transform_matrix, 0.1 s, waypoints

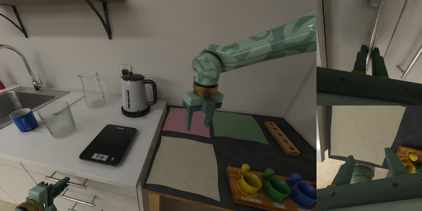R 423 -336 1072, 1 0 -100, -25 -97 0, 61. L 628 146 804, 70 -60 -38, -28 25 -93, 12. Base. Head -28 30. Camera 161 -43 1362, 76 -41 -50, -47 -88 0
right matrix: 0.968 -0.250 0.015 0.423 -0.250 -0.968 -0.003 -0.336 0.015 -0.001 -1.000 1.072; gripper: 0.061
left matrix: -0.651 -0.283 0.705 0.628 -0.759 0.247 -0.602 0.146 -0.004 -0.927 -0.375 0.804; gripper: 0.012
base: 0.000 0.000 0.000
head: -0.488 0.523

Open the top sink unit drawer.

right matrix: 0.968 -0.250 0.015 0.422 -0.250 -0.968 -0.003 -0.337 0.015 -0.001 -1.000 1.072
left matrix: -0.653 -0.280 0.704 0.623 -0.758 0.254 -0.601 0.151 -0.011 -0.926 -0.378 0.805; gripper: 0.000
base: 0.000 0.000 0.001
head: -0.501 0.523
